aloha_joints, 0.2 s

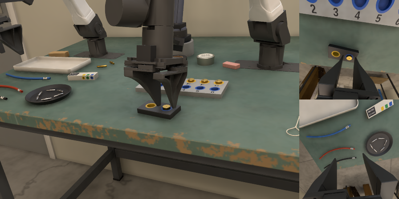R joints 1 27 73 82 91 -1, 399 -297 915, -4 -1 -100, -3 100 -1, 75. L joints 22 19 103 44 96 22, 397 162 825, 26 1 -97, -1 100 1, 32. Camera 874 436 1077, -76 -50 -40, -51 86 -11
[0.392, 0.334, 1.805, 0.765, 1.678, 0.391, 0.42, 0.017, 0.472, 1.269, 1.436, 1.585, -0.009, 1.00]

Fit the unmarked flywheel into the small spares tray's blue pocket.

[0.392, 0.328, 1.792, 0.782, 1.678, 0.391, 0.43, 0.017, 0.472, 1.269, 1.436, 1.585, -0.009, 1.00]
